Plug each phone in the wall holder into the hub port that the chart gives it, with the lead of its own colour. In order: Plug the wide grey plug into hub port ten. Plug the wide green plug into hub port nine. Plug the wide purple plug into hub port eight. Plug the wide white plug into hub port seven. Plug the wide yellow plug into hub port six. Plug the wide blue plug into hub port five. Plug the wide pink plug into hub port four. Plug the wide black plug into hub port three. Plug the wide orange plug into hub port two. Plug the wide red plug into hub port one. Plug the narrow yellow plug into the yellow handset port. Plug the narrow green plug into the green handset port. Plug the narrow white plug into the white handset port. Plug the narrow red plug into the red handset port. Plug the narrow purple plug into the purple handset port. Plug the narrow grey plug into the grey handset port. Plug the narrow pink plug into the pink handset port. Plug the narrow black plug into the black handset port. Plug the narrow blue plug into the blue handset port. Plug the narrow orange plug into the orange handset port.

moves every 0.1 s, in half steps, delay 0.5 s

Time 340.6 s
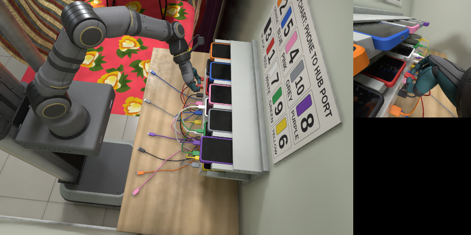C563 R527672369559581491486499401004t515527591i516548592m505538554e444598360

R506504496
R508506494
R510502497
R510498497
R509494499m500500501
R508494496t502505498i501495497
R508496494t502506498i501494497m500500499
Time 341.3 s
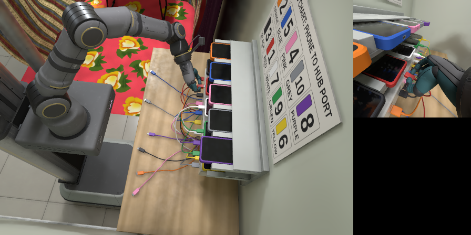C563 R527672368558581491486499401004t515527591i516548592m505538554e445599360

R508496494t502507497
Rt502508497i501493497
Ri501492496
hold
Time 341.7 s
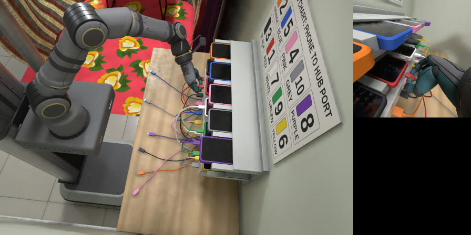C563 R528672368558581491486499401004t515527591i516548592m505538554e445599360

hold
R501500498
R494500498
R488500498
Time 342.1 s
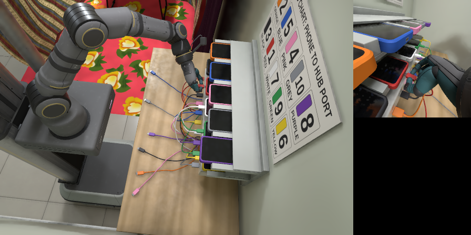C563 R528672368558581491486499401004t515527590i515548592m505538553e445599360

R485498499
R487498500t500506497i501495497
Rt500504498i501497498
hold
Rm500500501
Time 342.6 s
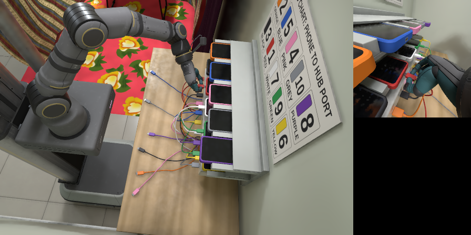C563 R528672368559581491486499401004t516527591i515548592m505538553e445599360

hold
hold
R505502498494496500500
R509504499489490501500
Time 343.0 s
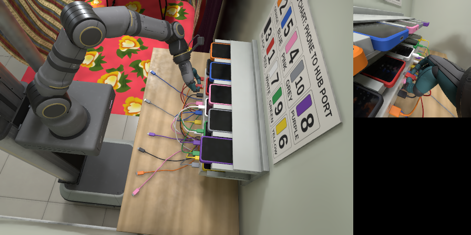C563 R526671368559581491486499401004t516527591i515548592m505538553e444598360

R509504499489490501500
hold
hold
hold
hold
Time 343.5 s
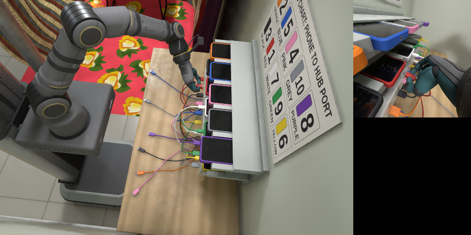C563 R526672368559581490486498401004t516527590i516548592m505538554e444598360

R503498499
R505496498
R507496498
R509498499
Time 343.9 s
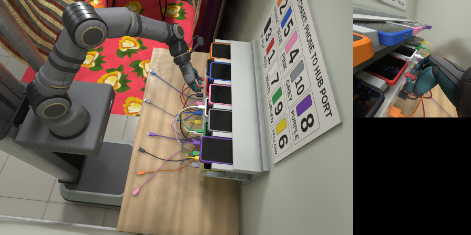C563 R527672368559580489490494401004t516527590i516548592m505538554e445599361

R509498499
R509496499
R508494496t501504498i501495498
Rt501505498
R508496496t501506498i500494497m500500499
Rt502507498i501493497
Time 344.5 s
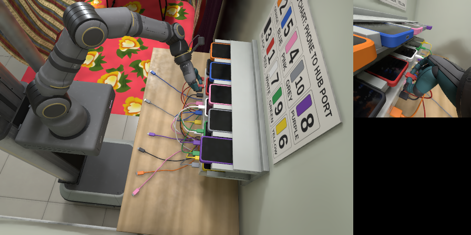C563 R528672368559580489490494401004t515527590i516548592m505538554e445599361

Rt502508497i501492496
hold
hold
R507500498t503513494i503488493
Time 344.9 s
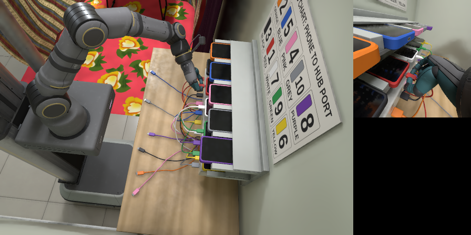C563 R529671368559580489490494401004t515527590i516548591m505538554e445599361

Rt503517491i503484490
R511500499i504484490
R513500500
R515502499i504483489
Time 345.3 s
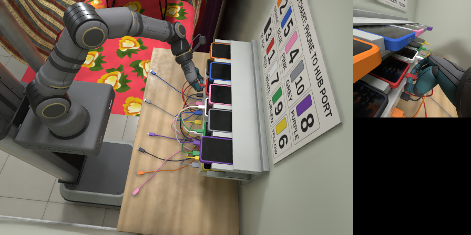C563 R529671368559580489490494401003t515527590i515548592m505538553e445599361

R516502497
R516502495
R516500497
hold
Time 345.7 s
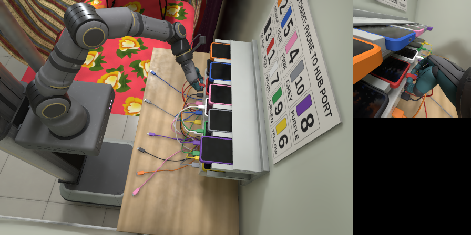C563 R529671369559580489490494401003t515527590i515549592m505538553e446600361

hold
hold
R506498500t504513494i503487492
R502496501t501505498i501495498
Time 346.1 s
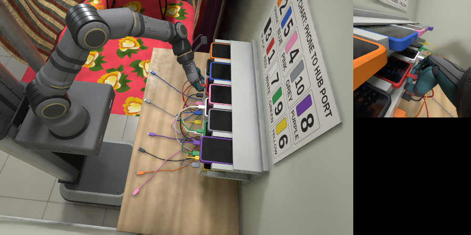C563 R530671369559580489490494401003t515527590i515549592m505538553e446600361

R502494501t500499500i500501500
Rt500498500
R501492498t500497500i500502500
R496488499t500497500i500502499
R490482499t500495500i499506499m500500501
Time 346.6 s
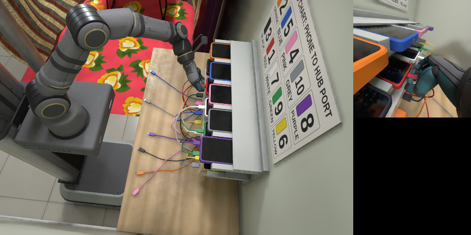C563 R531671369559580489490494401003t514528590i515549592m505538553e447600361

R483476500t500498500m500499505
R468468502497496501500t501499500m500500505
R457460502497488501500i500501500m500500505
R462466500494468500500m500500505
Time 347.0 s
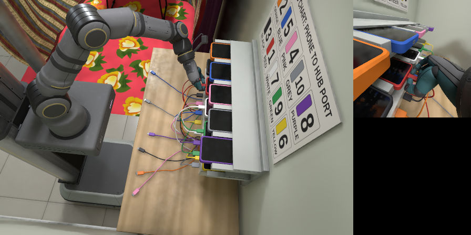C563 R531670369559580489490494401006t513526590i515551592m505538553e446600361

R478474497491448497500
R494486494489434496500
R503494491489428496500
R505502487489426494500m500500501
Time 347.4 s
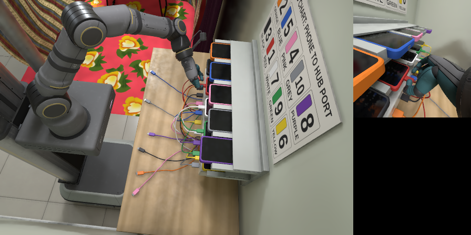C563 R528667369559580489491493401011t514523590i514556591m505537557e444598360

R500506483489426494500
R494508481490428492500
R490508480492430493500
R488510481494438494500
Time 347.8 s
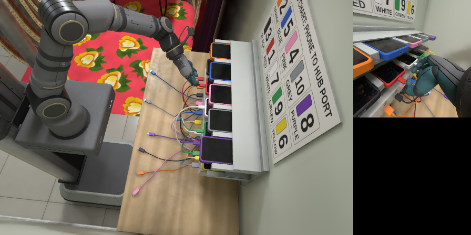C563 R524662370561579500515489402011t514523590i515556591m505537561e435590355

R485510482495444496500
R485508482495454496500
R486508485495458496500
R488506485497462497500
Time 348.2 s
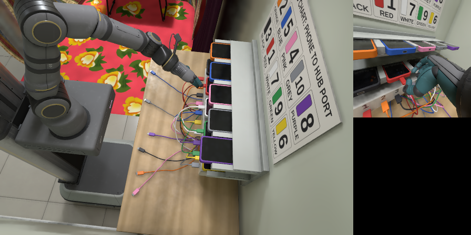C563 R524662368560578520553481417011t514523590i515556591m505537562e427585348

R488508485497464497500
R488506485497464497500
R486506485497464497500
R486506485499462497500
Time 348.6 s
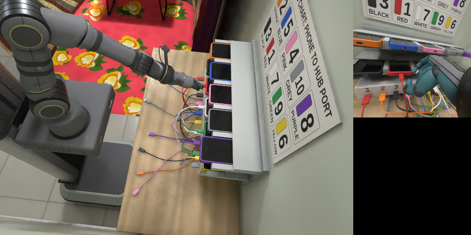C563 R522664366552577536576476440011t514523590i515556591m505537562e422583343

R484508484499460497500
R481510483498456499500
R477512480496452499500
R472512476496444499500
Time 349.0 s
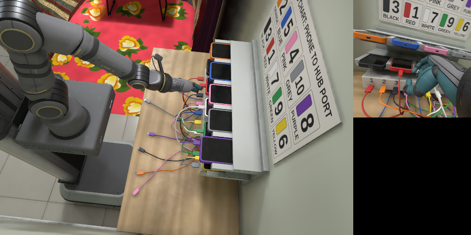C563 R519665364546577545587473458011t514523590i515556591m505537562e420583340

R467514472496438499500
R460516467496430501500
R457518464494426504500
R452520460492424506500e556520483
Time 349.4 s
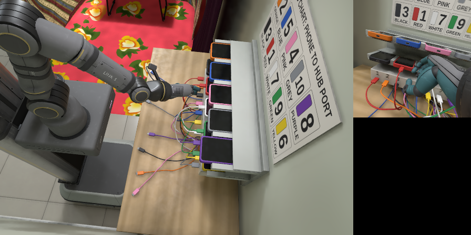C563 R516666362536577553593471478011t514523590i515556591m505537562e421583338

R449522457487424506500
R445524456485424507500
R447526452481424506500
R446534448477426507500
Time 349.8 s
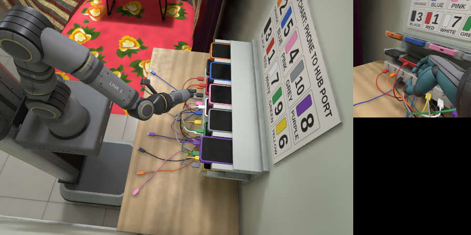C563 R511668358518578560595470510011t514523590i515556591m505537562e426584334

R446544443473426505500
R449562438472430503500
R455582434470434500500
R465600437475450500500
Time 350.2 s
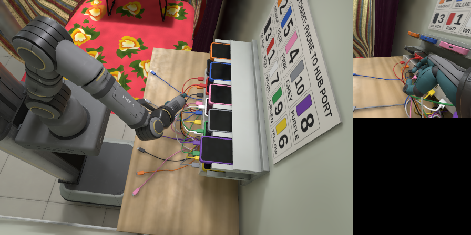C563 R501672352490582557583475550011t514523590i515556591m505537562e435587331

R474608447484466499500
R485598465492482499500
R490580480
R496550492
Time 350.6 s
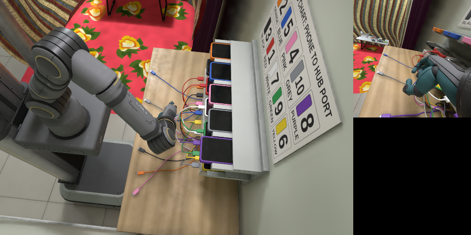C563 R491679342467587536556487582011t514523590i515556591m505537562e442592329

R499524497498500499500
R500506500
R500500500
hold
